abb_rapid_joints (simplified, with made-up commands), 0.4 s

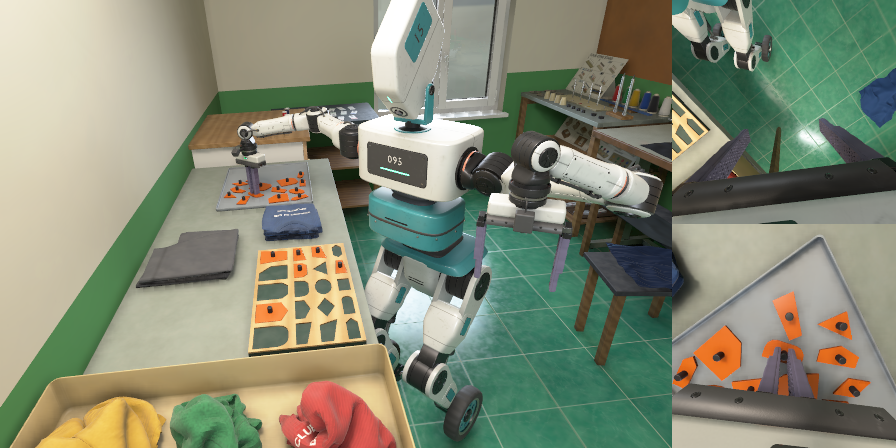R joints 87 116 -98 65 -84 81 -61, 96 -774 805, 0 0 -100, 16 -99 0, 13. L joints 162 84 -132 113 -72 115 -129, 320 430 1015, 0 0 -100, -35 94 0, 128. Torso joints 279. Base. Camera 1079 702 1529, -62 -63 -46, -70 72 -4
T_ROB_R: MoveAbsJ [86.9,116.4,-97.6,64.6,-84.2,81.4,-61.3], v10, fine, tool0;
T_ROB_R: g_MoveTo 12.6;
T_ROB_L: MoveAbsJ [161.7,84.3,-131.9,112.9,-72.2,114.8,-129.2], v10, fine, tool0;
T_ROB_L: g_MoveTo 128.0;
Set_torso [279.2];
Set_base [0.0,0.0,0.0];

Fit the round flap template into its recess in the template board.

T_ROB_R: MoveAbsJ [85.0,119.6,-87.8,73.0,-86.9,88.7,-60.3], v150, fine, tool0;
T_ROB_R: g_MoveTo 6.5;
